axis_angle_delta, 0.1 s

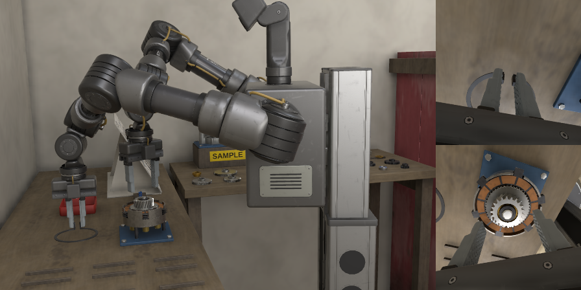R 416 -31 961, 0 0 -100, -70 -72 0, 66. L 586 24 875, 0 0 -100, -96 -27 0, 18. Base. Camera 113 1276 1293, 7 -98 -17, -100 -7 -3

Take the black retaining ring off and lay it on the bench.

right position: 0.0 0.0 -0.2; rotation: 0.54 0.10 -0.83 0.1
left position: 0.0 0.0 -0.2; rotation: -0.77 -0.64 0.03 0.2; gripper: 0.0
base: 0.0 0.0 0.0
